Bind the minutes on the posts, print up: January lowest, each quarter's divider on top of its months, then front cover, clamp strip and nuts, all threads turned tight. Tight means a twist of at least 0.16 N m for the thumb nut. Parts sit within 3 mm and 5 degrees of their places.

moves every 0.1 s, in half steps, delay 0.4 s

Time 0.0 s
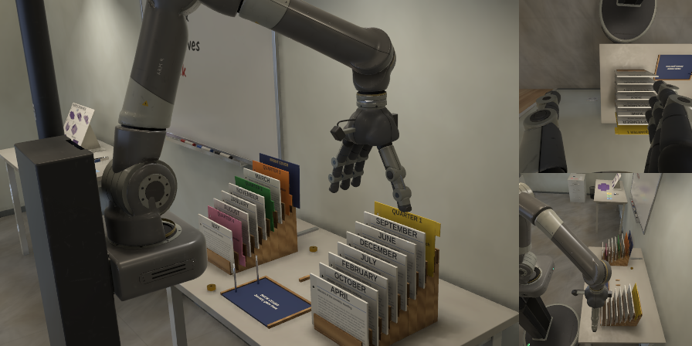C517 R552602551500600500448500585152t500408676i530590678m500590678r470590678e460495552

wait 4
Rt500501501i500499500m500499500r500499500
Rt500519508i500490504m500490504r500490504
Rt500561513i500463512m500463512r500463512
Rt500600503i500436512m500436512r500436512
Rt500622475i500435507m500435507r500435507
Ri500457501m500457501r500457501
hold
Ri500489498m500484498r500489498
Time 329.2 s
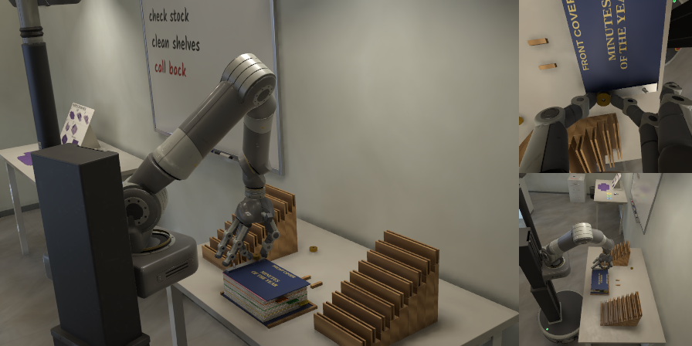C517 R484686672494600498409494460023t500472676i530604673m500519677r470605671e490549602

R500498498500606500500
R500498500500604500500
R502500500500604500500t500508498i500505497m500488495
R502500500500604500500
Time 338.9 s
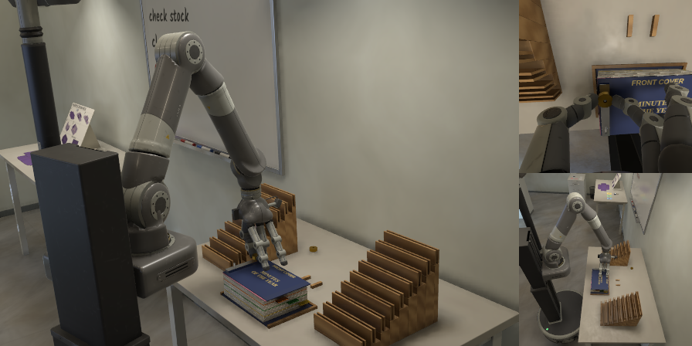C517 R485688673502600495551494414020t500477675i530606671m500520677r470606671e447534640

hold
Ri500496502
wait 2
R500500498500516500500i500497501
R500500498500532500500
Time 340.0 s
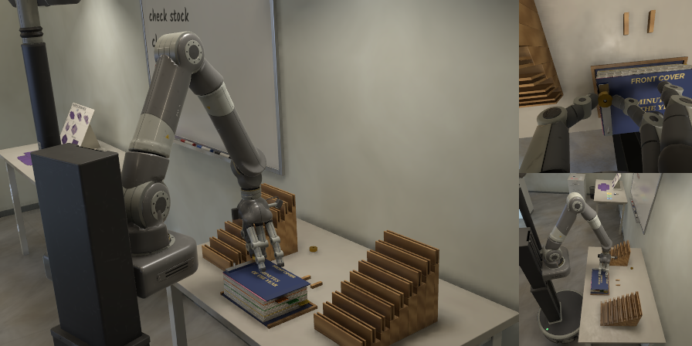C517 R485688673502600495542494409020t500477675i530596676m500520677r470600675e446534640

hold
hold
hold
hold
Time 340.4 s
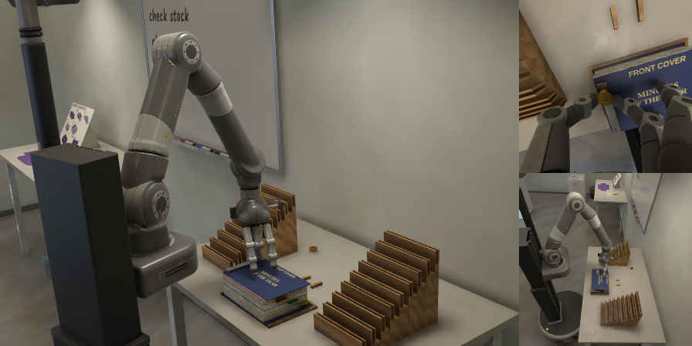C517 R484688672501600494527494404019t500477675i530594676m500520677r470600675e445535642

hold
Rt500510496m500485494
Rt500501500m500499500
Rt500498500m500501500
Rt500497500m500502500
Rt500497500m500503500
Rt500495500i500509496m500506500r500507496
Rt500495500i500519490m500507500r500514491
Ri500518490m500505500r500519487
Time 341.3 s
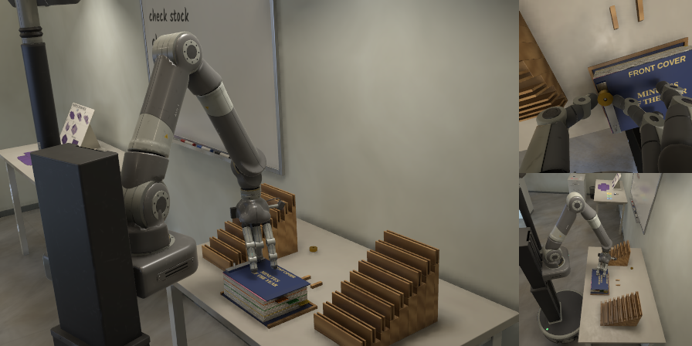C517 R484688672501600494527494404023t500475675i530594676m500521677r470600675e445535641

Rt500499500i500516490r500517488
Ri500513491r500512491
Ri500511492r500507494
Rm500500501
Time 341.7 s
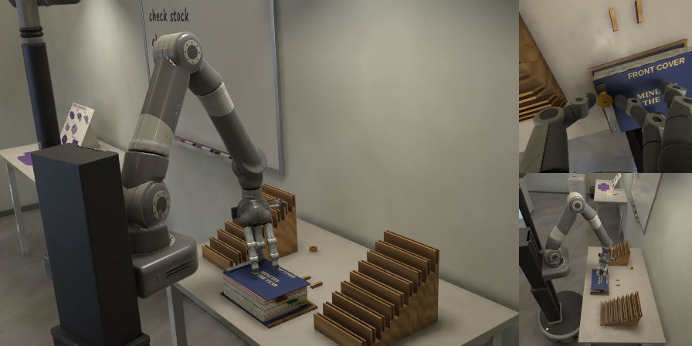C517 R485688673501600494526494404033t500470675i530602672m500527677r470605672e446535642

R502488500t500500501i500503497
R506468503r500503497
R523454513500504500500r500504496e497486475
R547452528500510502500i500504497
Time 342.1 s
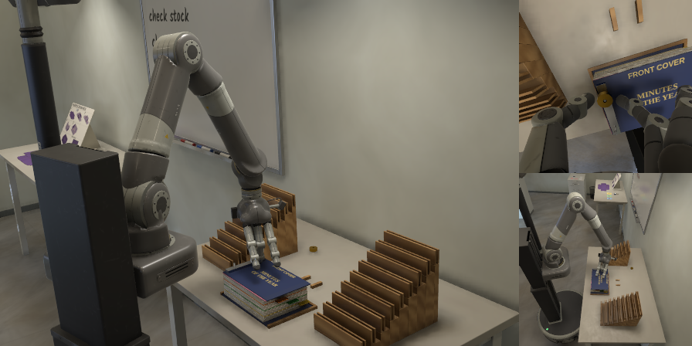C517 R485688673501600494526494404037t500469675i530622660m500529678r470623659e446535642

R573464547500512504500r500505496
R587488561498514504500i500503497
R592504570500516504500r500503497
R592512572500518504500
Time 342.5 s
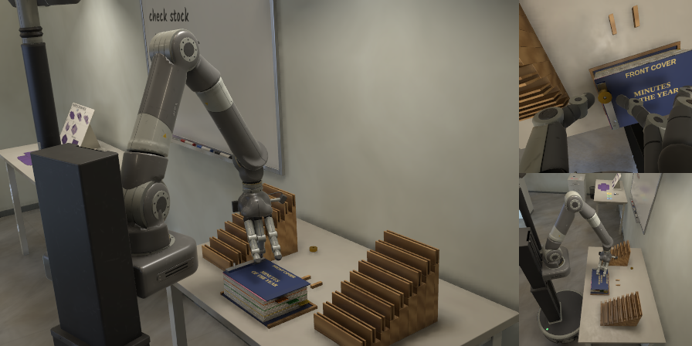C517 R487682674501600494525494403037t500469676i530621660m500529678r470621660e444532638

R592516572500518502500
R590520573502516502500
R585524577502516502500
R579528580502516500500
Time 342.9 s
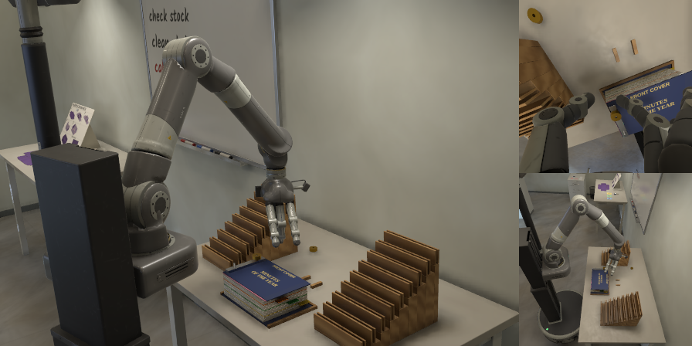C517 R505677686498600493515494401037t500469676i530625657m500529678r470625657e453539645

R562536586502512500500
R539546593502508500500
R515554591502506500500
R494556580
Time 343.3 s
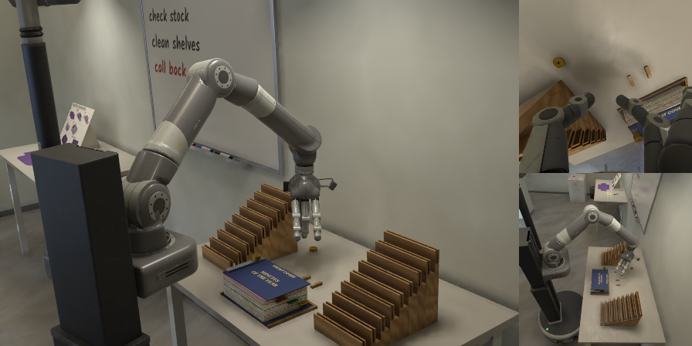C517 R525682703494600493502493400037t500469676i530625657m500529678r470625657e465557658

R487550559
R490540533
R496524516
R499510506
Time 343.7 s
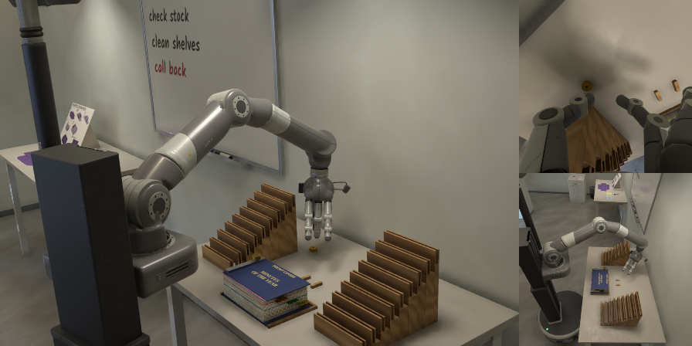C517 R534691722492599493494492400037t500469676i530625657m500529678r470625657e473579668

hold
hold
hold
hold
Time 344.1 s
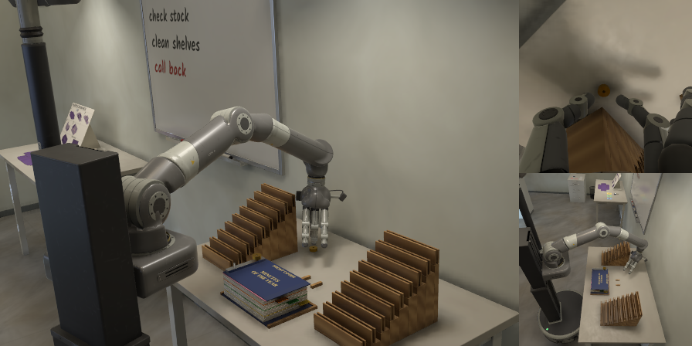C517 R532700731492599494494493400037t500469676i530625657m500529678r470625657e474590672

hold
hold
R496510498
R495522495500500498500
R496530498
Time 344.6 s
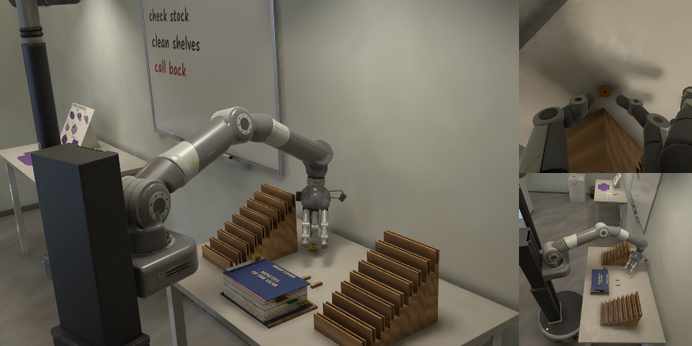C517 R532700731492600494494494400037t500469676i530625657m500529678r470625657e474590672

R498530498
R500526500
R500520500
R500510500
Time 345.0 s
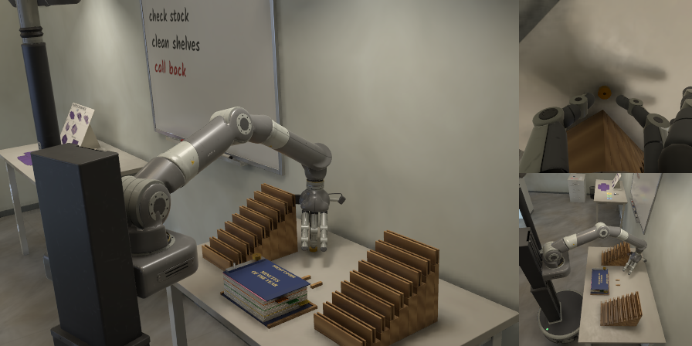C517 R532703731493600494494494400037t500469676i530625657m500529678r470625657e473590673

Rt500499500
hold
hold
Rt500504500m500494499
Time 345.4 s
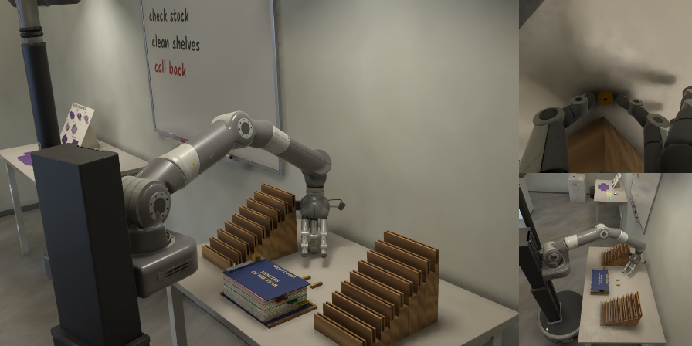C517 R532708731493600495494494400036t500470676i530625657m500529678r470625657e474593673

hold
Rm500494500
Rt500505500m500495500
Rm500496500
Rt500504500m500496500
Rt500502500i500499501m500496499r500499501
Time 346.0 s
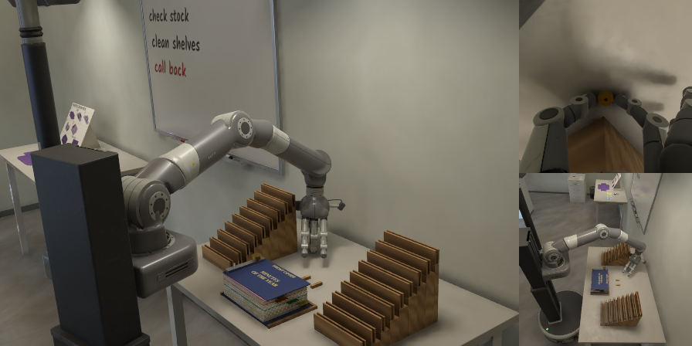C517 R532708731493600495494495400031t500471676i530625657m500525678r470625657e474593673

Rt500506498i500494505m500489496r500494505
Rt500510496i500493506m500483493r500493506
Rt500511496i500493506r500493506
Rt500512496i500492506m500484494r500492506
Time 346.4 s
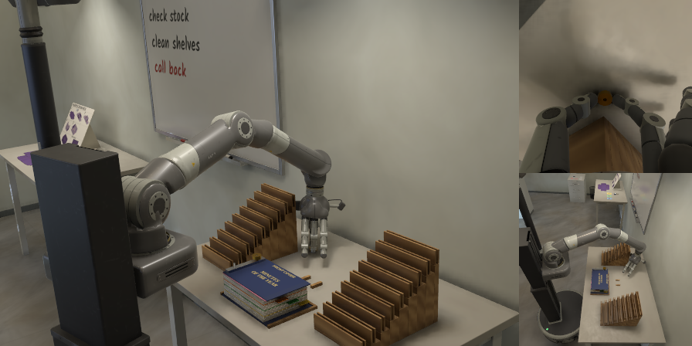C517 R532708731493600495494495400025t500474676i530625657m500522678r470625657e474593673

Ri500492506r500492506
Rt500511497i500492506r500492506
Ri500492505r500492505
Ri500492505r500492505
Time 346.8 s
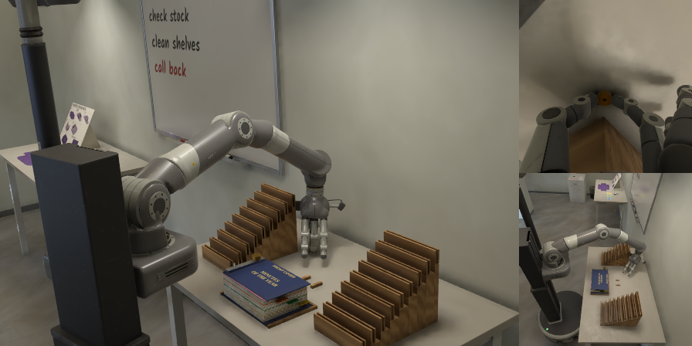C517 R532708731493600495494495400021t500475675i530619662m500520677r470619662e474593673

Ri500492505r500492505
R500498496i500492505r500492504
R501490494e507490493
R504474486500496500500e506472487
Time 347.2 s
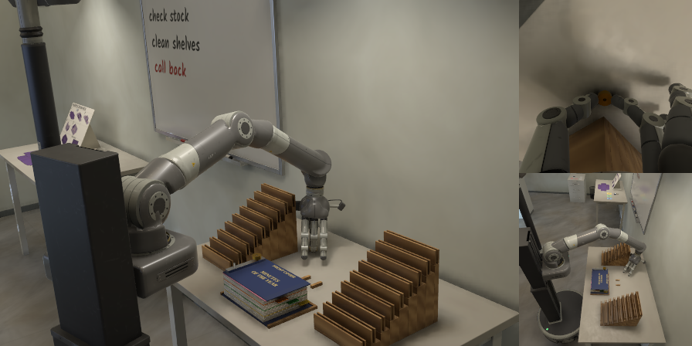C517 R532708731493600495494495400021t500475675i530611668m500520677r470611668e474593673

R509458475500490500500i500499500r500495502
R516450454500482502500
R525448430500474502500
R523450412500460502500t500511496i500498501
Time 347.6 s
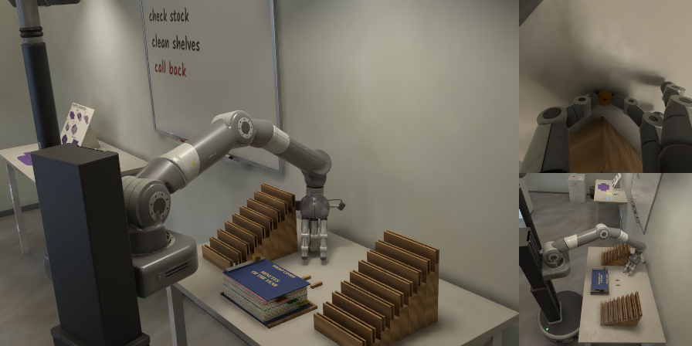C517 R532708730493600494494494400021t500475675i530600674m500520677r470599674e474592672

R509454408500446502500
R494460417498436500500
R481466427498428500500
R467472440498424502500
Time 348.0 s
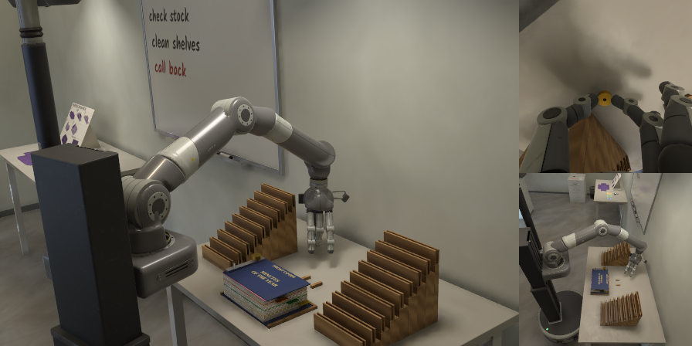C517 R535698720494600494507495400021t500475676i530599675m500520677r470595676e476580667

R460474445498422502500
R458476450498422500500
R455478454500422500500
R451480458500422502500
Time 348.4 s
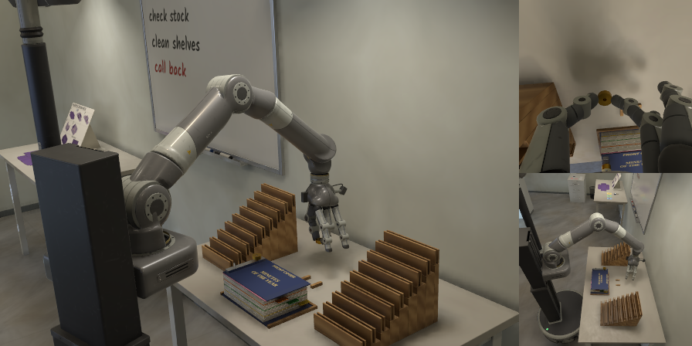C517 R535689702497600492553495415021t500476675i530597676m500520677r470595676e474563656

R451482460498424502500
R450482464498424502500e482458449
R450482464500422502500
R450482462500422502500
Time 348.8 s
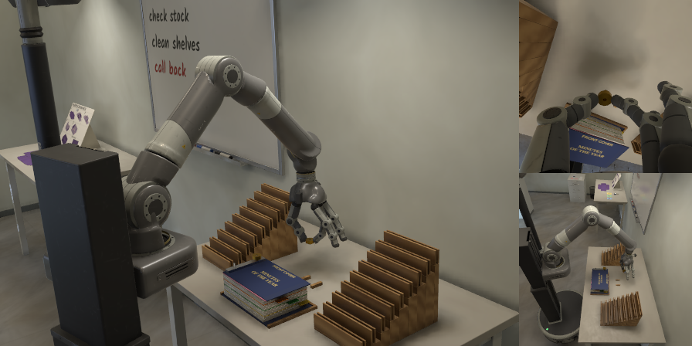C517 R525683690503600492592494461021t500476675i530597676m500520677r470595676e469549645

R448484463500422502500
R448486467500422502500
R449488470500422502500
R449490470500424500500
